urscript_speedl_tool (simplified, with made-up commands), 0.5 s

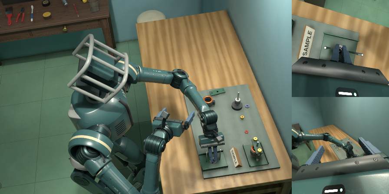R 10 1202 966, 43 25 87, 90 -21 -39, 110. L 163 1590 990, 6 86 -51, -99 0 -13, 9. Base. Camera 1635, -7 75 66, 100 10 0

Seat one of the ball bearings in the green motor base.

right: speedl(in_tool([0.000, 0.000, 0.000, 0.00, 0.00, 0.00]), a=5)
right: rq_move(0)
left: speedl(in_tool([-0.010, 0.000, 0.023, 0.00, 0.00, 0.00]), a=5)
left: rq_move(233)
set_base([0.000, 0.000, 0.000])
